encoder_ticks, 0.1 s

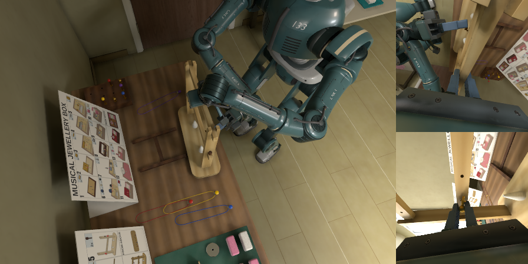R joints 77 -8 -118 89 -9 -99 13, 510 106 171, 100 4 -1, 0 -22 -98, 14. L joints 89 23 -63 74 103 -100 -53, 509 51 328, -12 -42 -90, 95 -32 3, 14. Torso joints 368. Base. Camera 796 449 1097, -24 -36 -90, -81 58 -2
2921,1958,710,3057,1946,919,2197,14,3062,2308,1333,2894,3219,914,1448,14,368,0,0,2048

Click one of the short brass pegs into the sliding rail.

2921,1958,709,3053,1944,922,2199,11,3050,2308,1322,2895,3212,916,1459,0,367,0,0,2048
